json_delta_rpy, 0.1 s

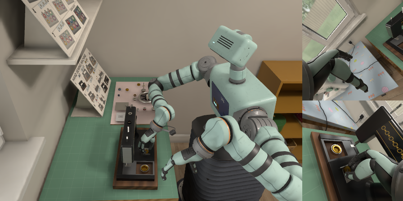R 453 17 82, -1 -1 -100, 95 31 -1, 18, tips 13 24 105, 20 54 105, 5 55 106. L 413 363 343, 0 0 -100, -100 0 0, 81, tips 13 10 103, 18 -89 104, 3 -90 105. Base. Camera 604 809 966, -16 -79 -59, -98 18 3

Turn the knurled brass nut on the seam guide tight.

{"right": {"position": {"x": 0.4, "y": 0.1, "z": 0.1}, "rotation": {"roll": 0.0, "pitch": -0.4, "yaw": 10.9}, "grip": 0.19, "thumb": {"thumb_x": -1.0, "thumb_y": -4.9, "thumb_z": 2.0}, "index": {"index_x": 0.0, "index_y": -0.3, "index_z": 1.0}, "middle": {"middle_x": 0.0, "middle_y": -1.4, "middle_z": 2.0}}}
